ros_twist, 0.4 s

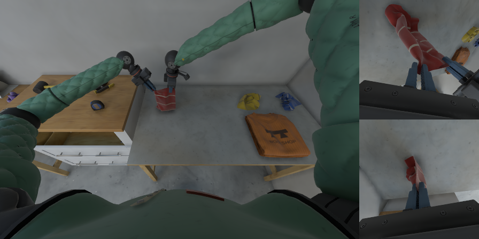R 754 61 1048, 11 13 -98, -99 0 -11, 3. L 749 173 1061, -7 -55 -83, 5 -83 55, 10. Base. Head 0 53. Camera 141 5 1553, 60 0 -80, 0 -100 0

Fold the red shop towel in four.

right_twist: {linear: {x: -0.113, y: -0.003, z: -0.099}, angular: {x: 0.00, y: -0.14, z: 0.00}}
right_gripper: {position: 0.001}
left_twist: {linear: {x: -0.118, y: -0.002, z: -0.106}, angular: {x: 0.02, y: -0.22, z: 0.00}}
left_gripper: {position: 0.006}
cmd_vel: {linear: {x: 0.000, y: 0.000}, angular: {z: 0.000}}
head: {pan: 0.00, tilt: 0.00}
